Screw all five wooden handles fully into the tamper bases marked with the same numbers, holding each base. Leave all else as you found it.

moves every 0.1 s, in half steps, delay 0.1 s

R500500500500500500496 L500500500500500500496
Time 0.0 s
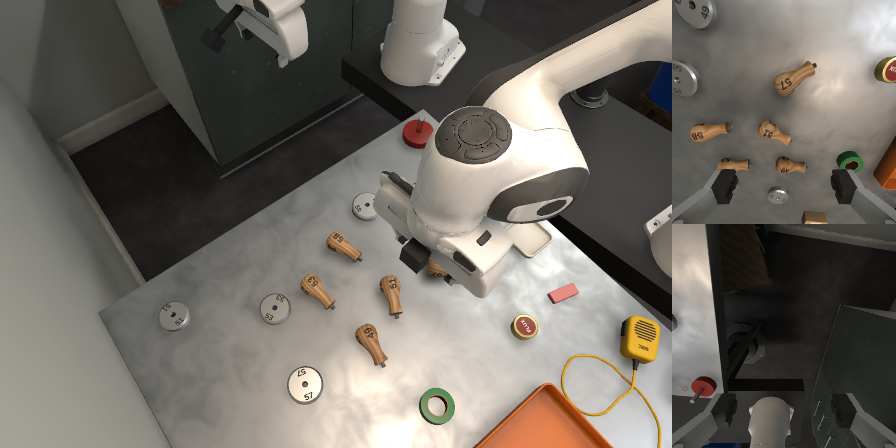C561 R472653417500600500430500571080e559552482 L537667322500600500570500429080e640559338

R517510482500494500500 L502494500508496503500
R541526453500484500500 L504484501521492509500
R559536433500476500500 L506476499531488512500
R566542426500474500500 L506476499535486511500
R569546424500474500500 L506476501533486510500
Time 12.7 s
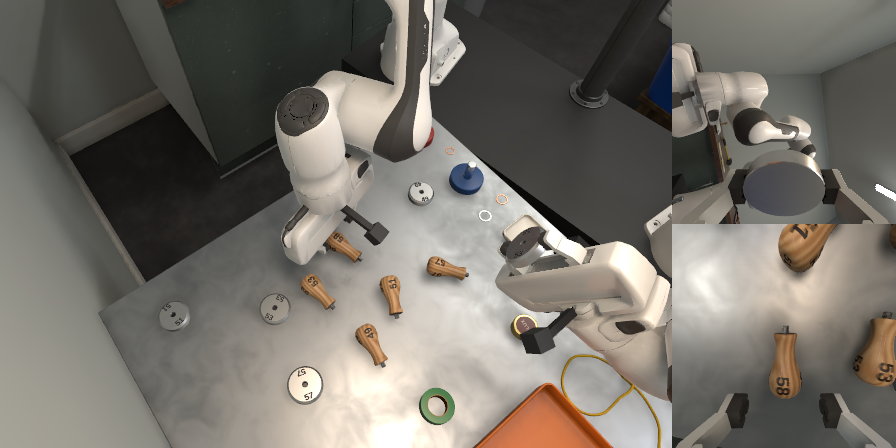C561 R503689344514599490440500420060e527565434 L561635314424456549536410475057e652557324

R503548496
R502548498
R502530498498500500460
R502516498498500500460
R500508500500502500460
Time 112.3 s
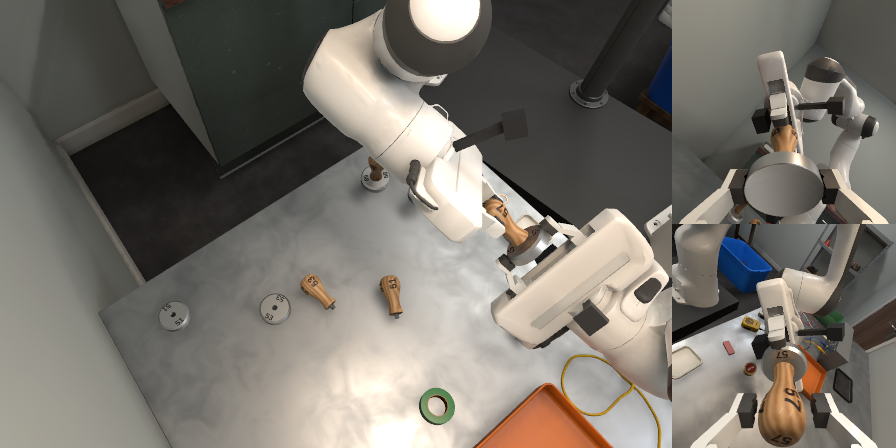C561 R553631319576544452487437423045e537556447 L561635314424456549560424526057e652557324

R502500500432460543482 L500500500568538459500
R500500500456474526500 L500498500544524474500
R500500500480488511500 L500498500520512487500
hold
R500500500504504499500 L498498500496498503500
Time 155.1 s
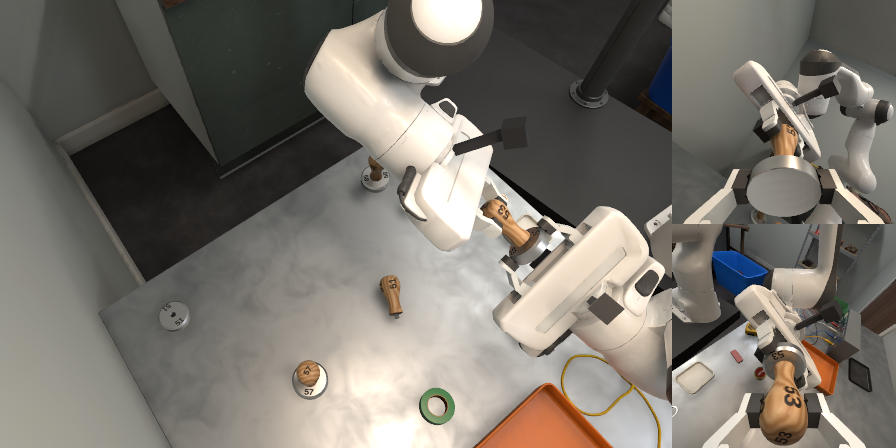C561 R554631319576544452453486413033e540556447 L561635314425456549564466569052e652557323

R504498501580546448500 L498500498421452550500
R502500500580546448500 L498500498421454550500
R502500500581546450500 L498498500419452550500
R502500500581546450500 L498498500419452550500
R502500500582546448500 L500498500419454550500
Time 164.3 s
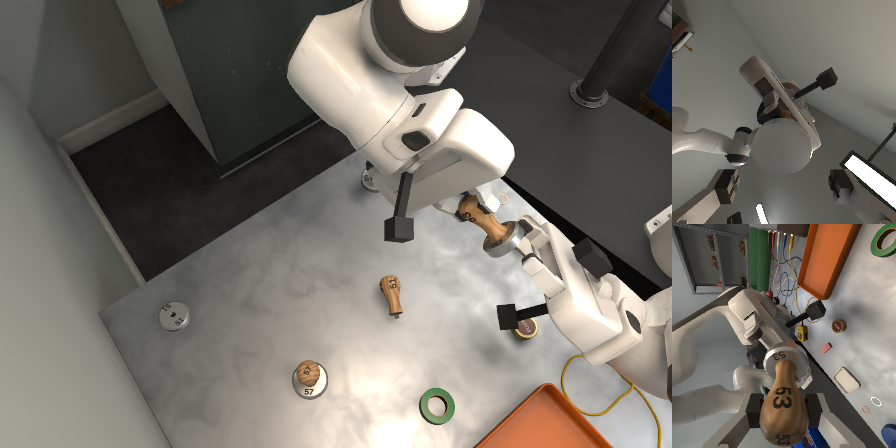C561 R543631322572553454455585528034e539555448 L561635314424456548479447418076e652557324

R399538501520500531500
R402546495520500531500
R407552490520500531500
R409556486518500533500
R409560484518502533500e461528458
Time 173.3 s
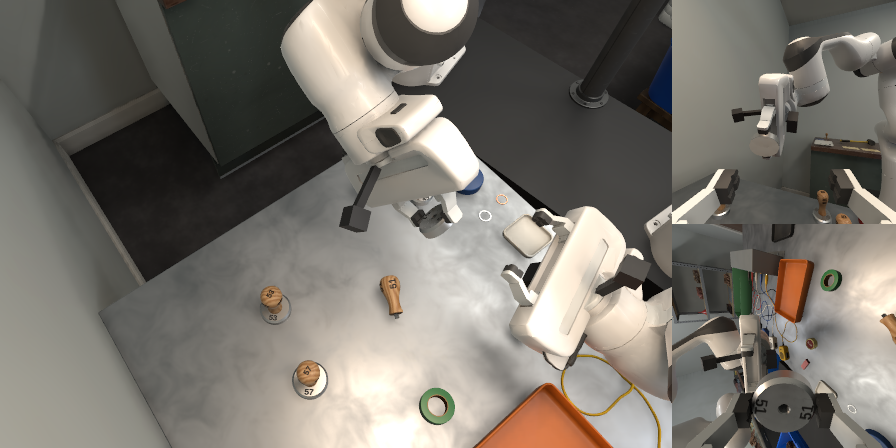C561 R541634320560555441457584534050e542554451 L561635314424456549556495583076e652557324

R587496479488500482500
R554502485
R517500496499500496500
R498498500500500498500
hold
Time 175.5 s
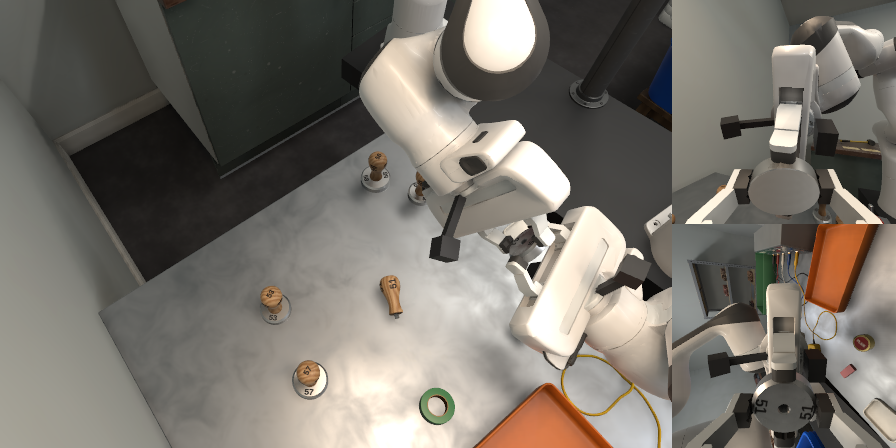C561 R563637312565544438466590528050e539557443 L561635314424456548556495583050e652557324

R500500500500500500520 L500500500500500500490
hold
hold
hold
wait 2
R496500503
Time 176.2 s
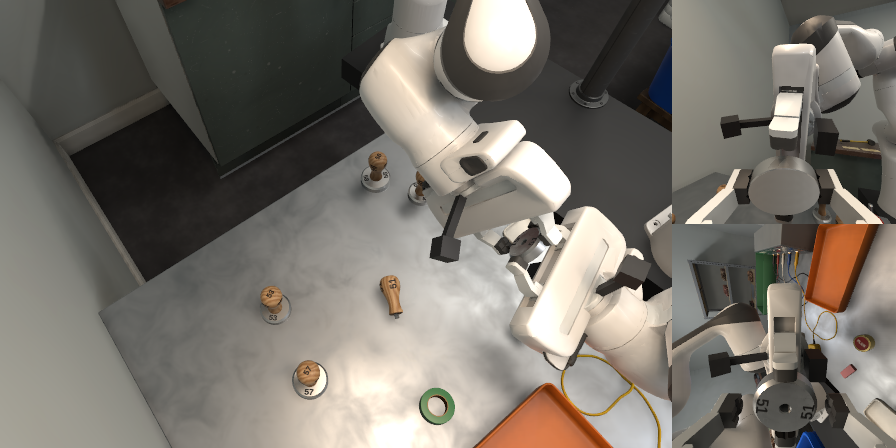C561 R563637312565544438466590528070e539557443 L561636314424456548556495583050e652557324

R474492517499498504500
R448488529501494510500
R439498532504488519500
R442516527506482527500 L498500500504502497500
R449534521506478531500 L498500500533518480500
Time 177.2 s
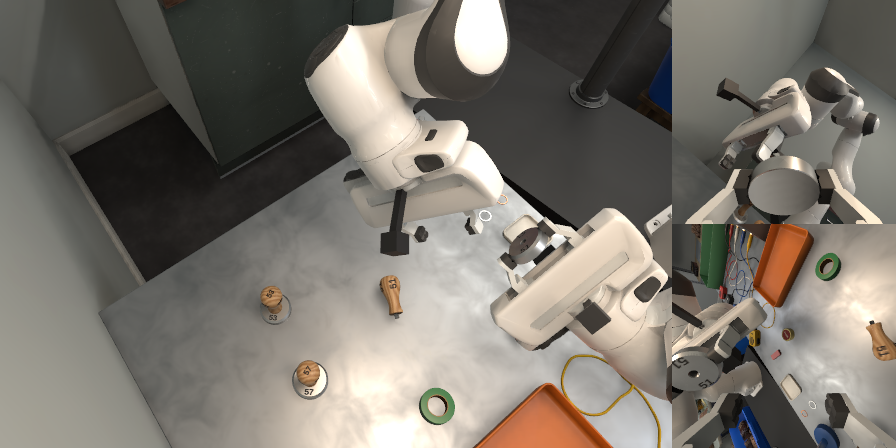C561 R540649322554573458427565519070e536557445 L561635314424456549563432537050e652557323

R473560503504480531500 L500500500575542453500
R473560503506482531500 L500498500568538457500
R473562503506482533500 L500498500542522473500
R475562503504482533500
R478562501504482531500 L500500500500500500500
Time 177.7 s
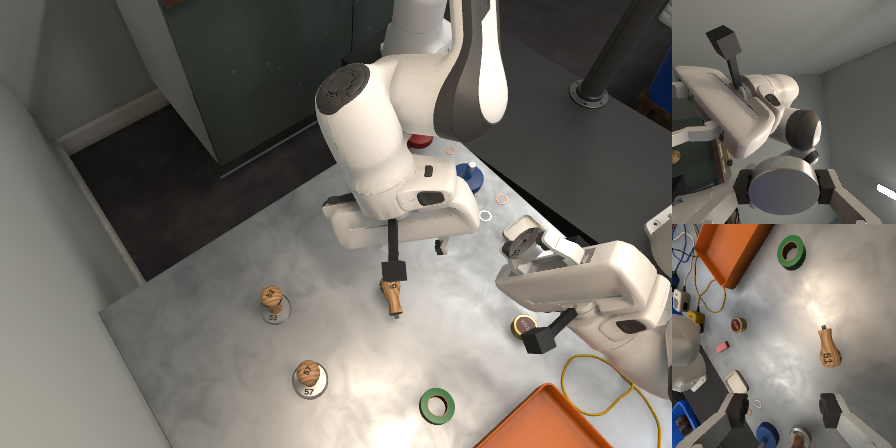C561 R532668323534590472407537504060e531562436 L561635314424456548536410475050e653557323

R480562501506482531500
R480562501506480533500
R482562502504480533500
R486560502504482529500
R492554501504486527500
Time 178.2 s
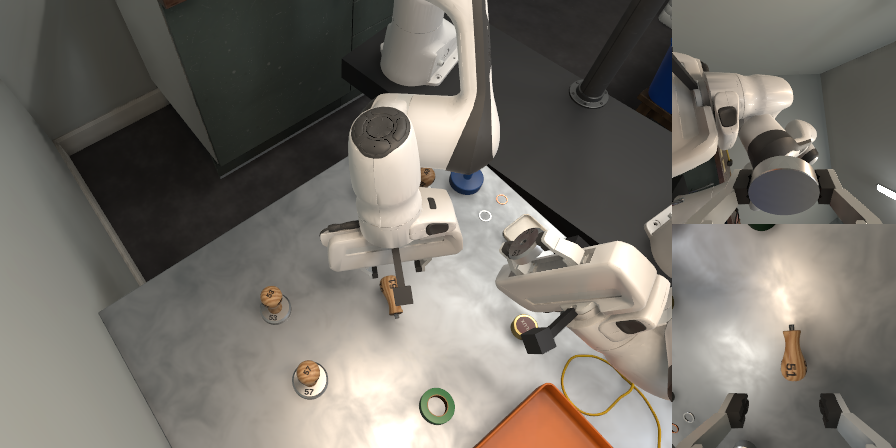C561 R527685323511598482401509487060e531568427 L561636314424456548536410476050e653557323

R496534499502492518500
R498516500501496508500
hold
hold
hold
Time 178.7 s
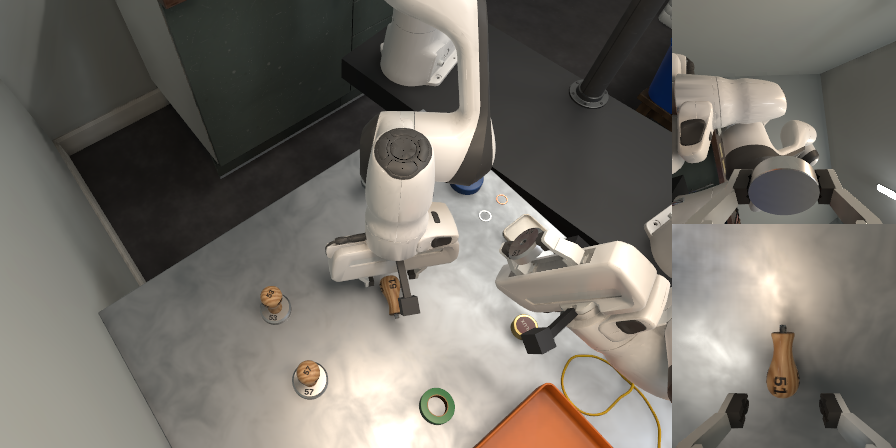C561 R526690323503599483402500483060e532570424 L561635314424456548536410476050e653557323

hold
R502524498
R503546496
R503548496
R500530498498500502460
R500516498498502502460
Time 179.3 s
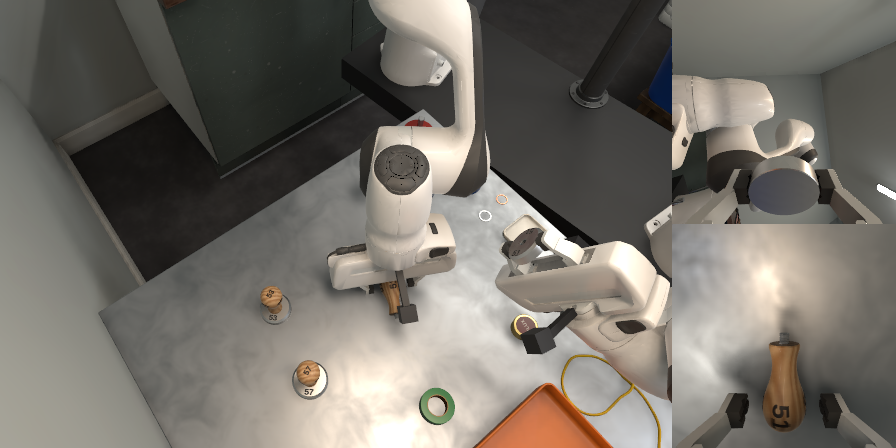C561 R527698322503599483402500483060e531575419 L561635314424456548536410476050e653557323

R500508500500502500460
hold
R500500500500500500460
R500500500500500500466
hold
hold
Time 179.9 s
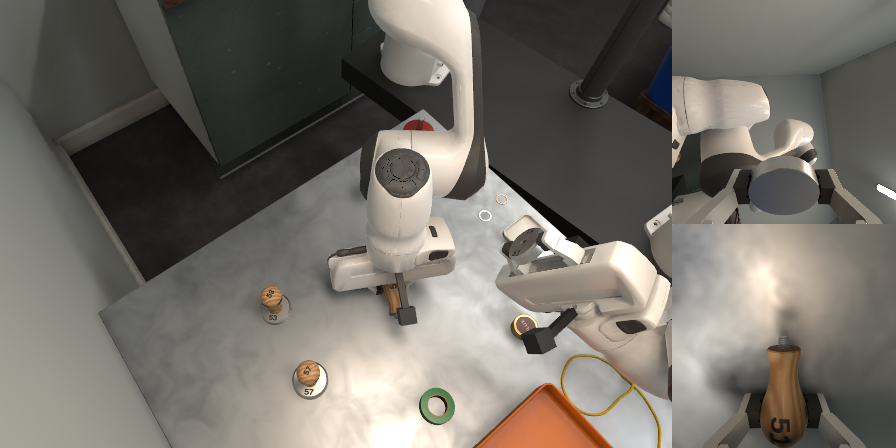C561 R526699322503599483401500483033e531575418 L561636314424456548536410476050e653557323

hold
R502464502502492502500
R505426505506484503500
R507400505509476505500
R509400509513470508500
R511396511513468508500
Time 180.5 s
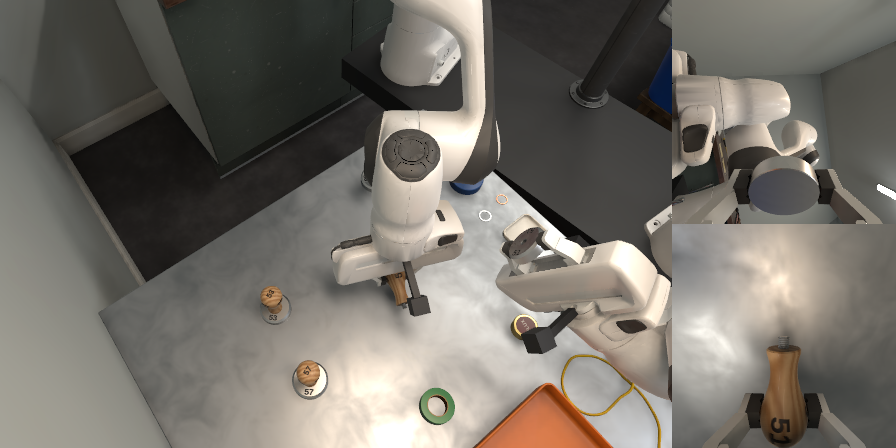C561 R528683323502599488405498469033e534567428 L561636314424456548536410476050e653557323

R513394512513468508500
R513396512513468508500
R514396514513466508500
R514394514515466508500
R517394510515468508500
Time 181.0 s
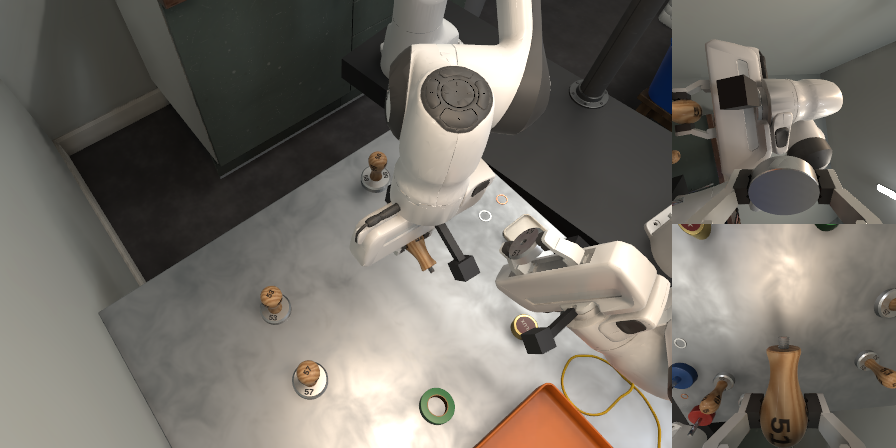C561 R531658327497600497418496443033e539560438 L561636314424456548536410476050e653557323

R521396507513468510500
R527402506513466510500
R541424495513470508500
R546450486511474506500
R534474486507484505500
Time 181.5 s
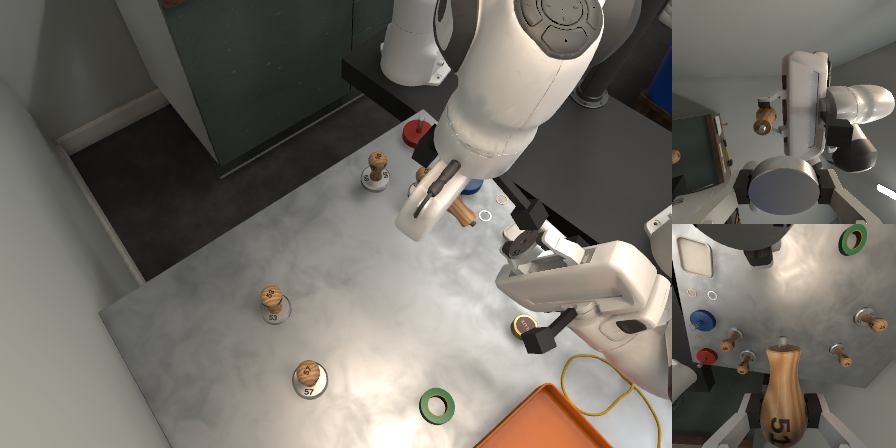C561 R539631327488599507441499419033e544558441 L561635314424456548536410476050e653557323

R515488494504492503500
R504496499
hold
hold
R502500500
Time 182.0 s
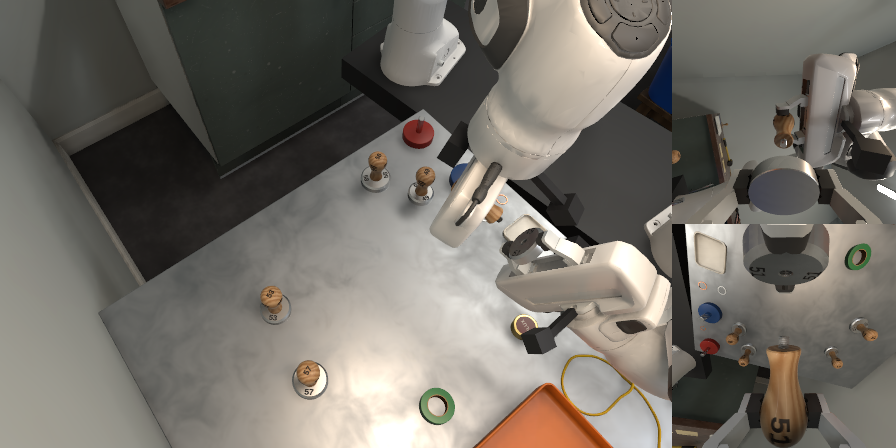C561 R543628326486599509446500416033e544558440 L561636314424456548536410476050e653557323

hold
hold
R516510488
R531518478
R535522476
R524514483
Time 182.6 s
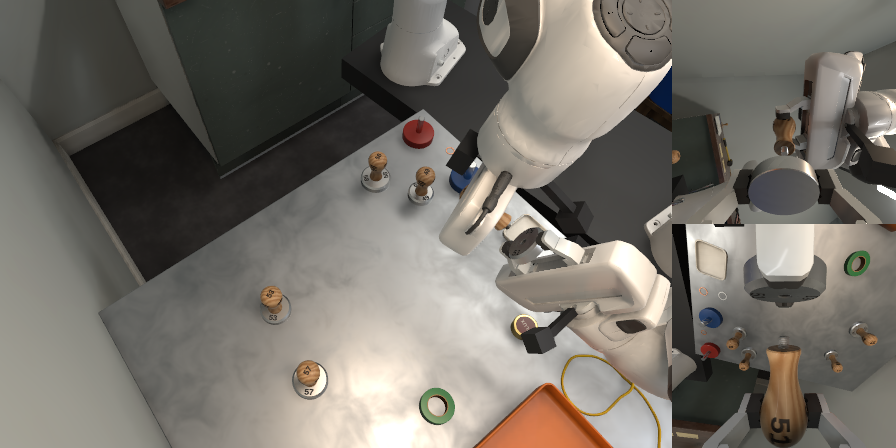C561 R546630324486599510446500416033e544560437 L561636314424456548536410476050e653557323

R515510490
R511506493
R507504495
R504502497 L500500500496498503500
R504502499 L498498502465480522500
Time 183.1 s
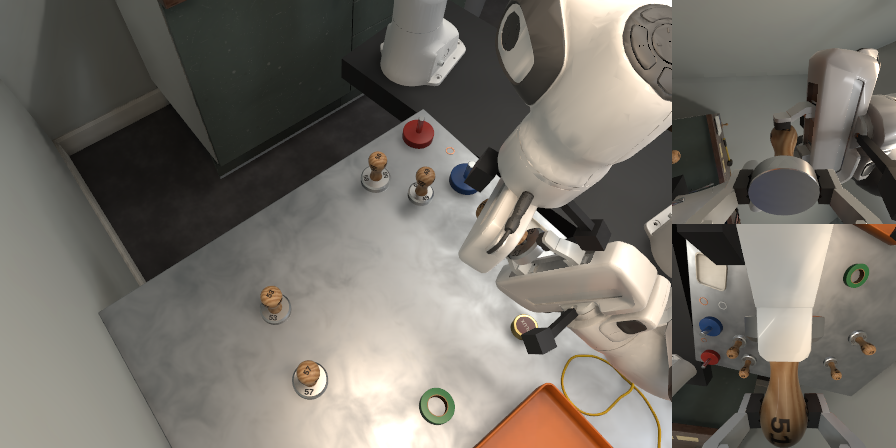C561 R551633321486599509446500416033e544562433 L561636314424456548536410476050e653557323

R504502499 L497498504434462542500
L497498504421454550500
L496498503418454552500
L496496503416454551500
L496496503416454551500
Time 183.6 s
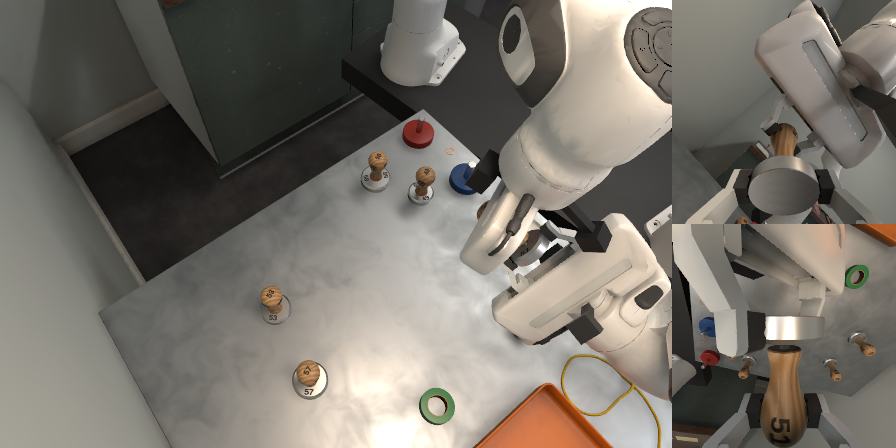C561 R551633320486599509446500416033e544562433 L562636314424456548565442549050e652557323

L497498504418454552500
L497498504418454552500
L497498504418452552500
L496496503418452552500
L496496503419452550500
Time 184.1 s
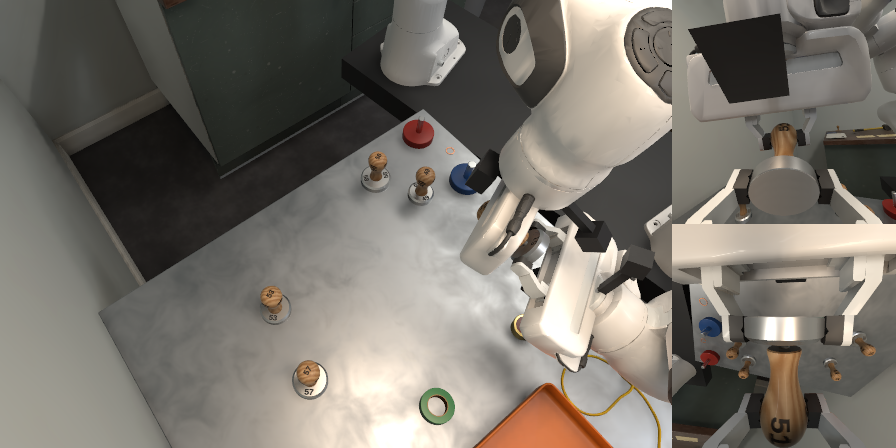C561 R551633320486599509447500415033e544562433 L562636314424456549544521587050e652557323

L497496504419452550500
L497496504418454552500
L496498503418454552500
L496498503418454552500
L497498504420454552500
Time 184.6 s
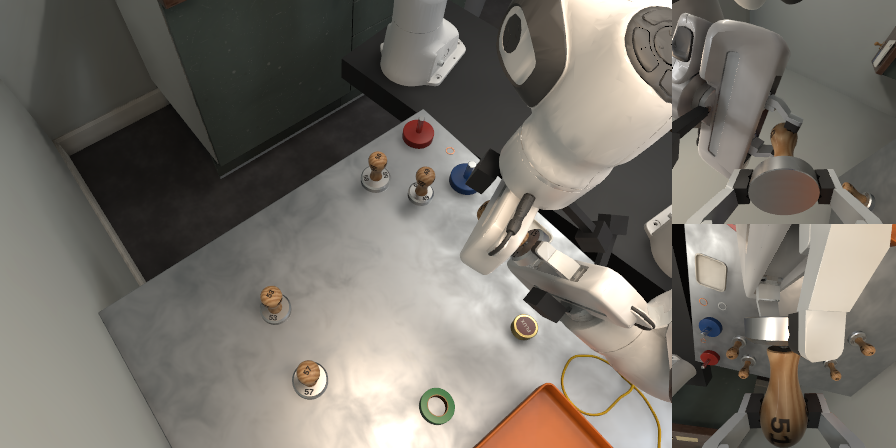C561 R551633320486599509446500416033e544562433 L562636314424457549474589538050e652557323

L497498504418454552500
L497496504418452552500
L497496504418452552500
L496498503418454552500
L496498503418454552500
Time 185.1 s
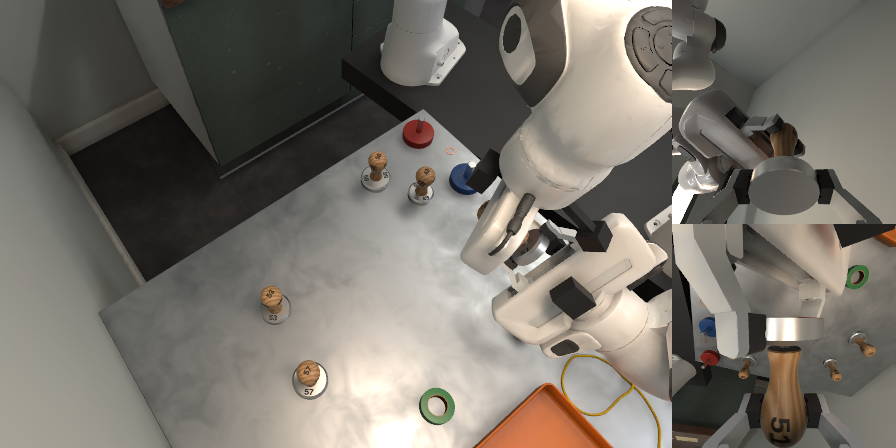C561 R551633320486599509446500416033e544562433 L562636314424456548435559451050e652557323

L497498504418454552500
R502498500 L497496504418452552500
R498498502 L497496504418452552500
R496496503 L498498502419454550500
R495496505 L498498502425458547500
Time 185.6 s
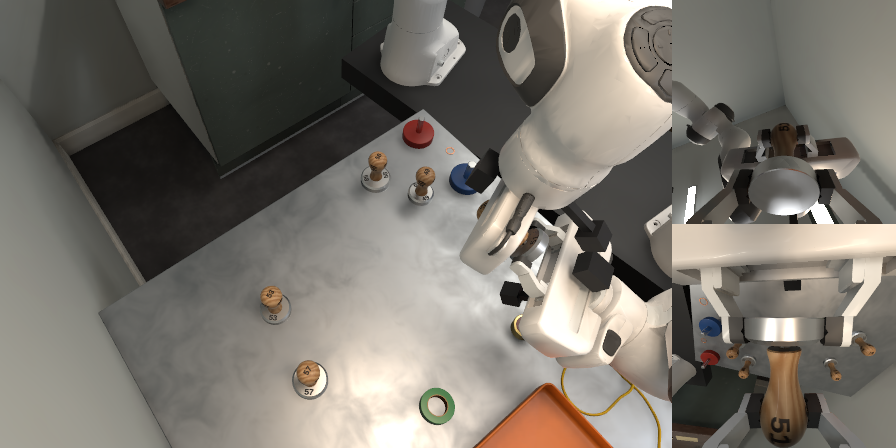C561 R551633321486599509447500415033e544561434 L561636314424456548461470413050e652557324

R496496503 L500500500456474528500
L500500498487490510500
hold
hold
R500500498
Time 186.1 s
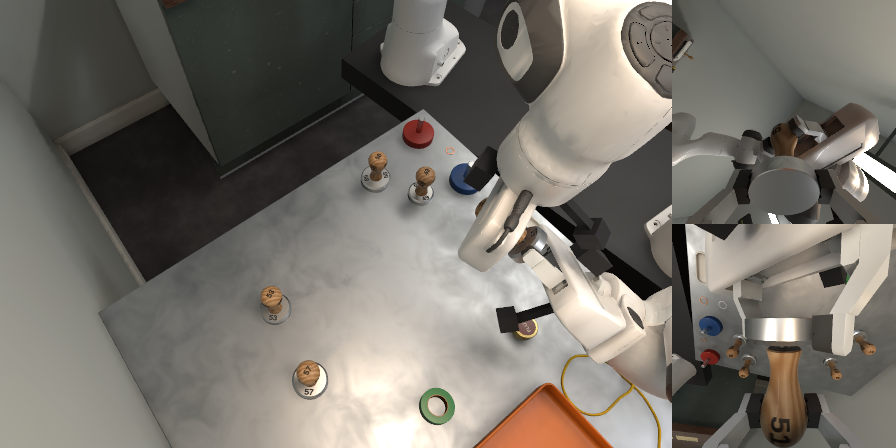C561 R550632321486599509446500416033e544561434 L561635315424456548484441421050e652557324

R504504497500500500513
hold
hold
hold
R500500500498500498500 L500500502507504495500
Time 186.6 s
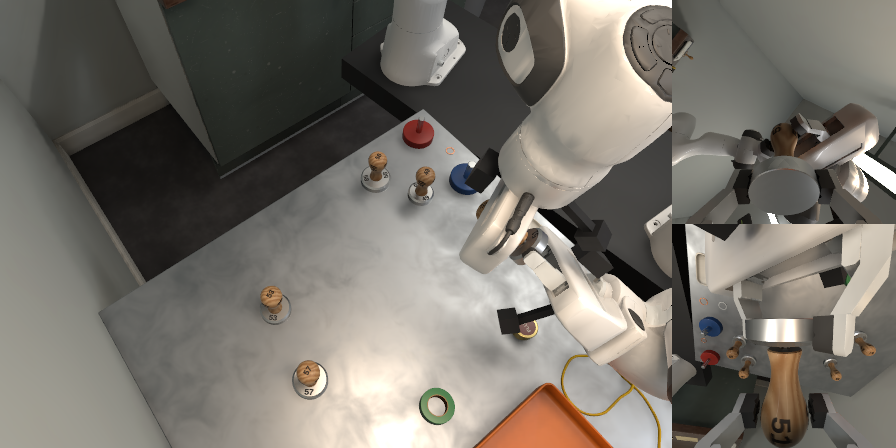C561 R551633321486599509447500415046e544562433 L561636314424456548484441421050e652557324

R500500498492500487500 L500500500535520476500
R502500498483500476500 L500498500566538458500
R502500498480500469500 L500498500579546450500
R504498499480500467500 L500500500581546450500
R502498498480500467500 L500500500579546450500
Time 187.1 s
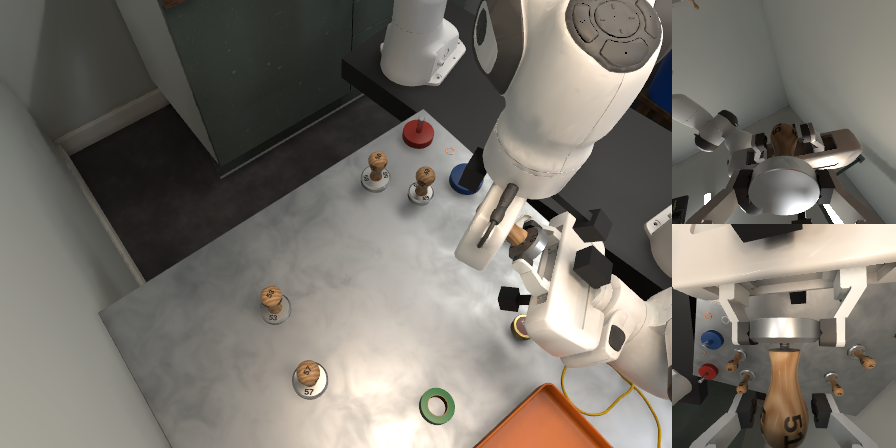C561 R552633320504600498447500415046e543558440 L561635314424456548447497415050e652557324

R502498498478500467500 L500498502579546450500e495500505
R502498498478502467500 L500498500580546448500
R502500500480502467500 L500498500582546448500
R504500499480500467500 L500498500581546450500
R502498498480500467500 L500500500581546450500
